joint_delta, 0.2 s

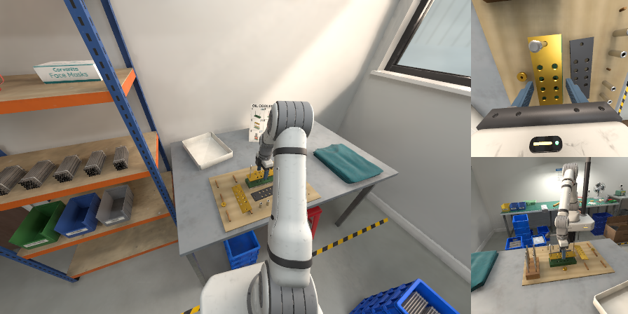R joints 17 39 98 0 43 -115, 598 -159 903, 0 1 -100, -99 -13 0, 66. Torso joints 518. Base. Camera 7 132 1559, 75 -17 -64, -22 -98 0

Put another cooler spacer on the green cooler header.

R500499499500503500500
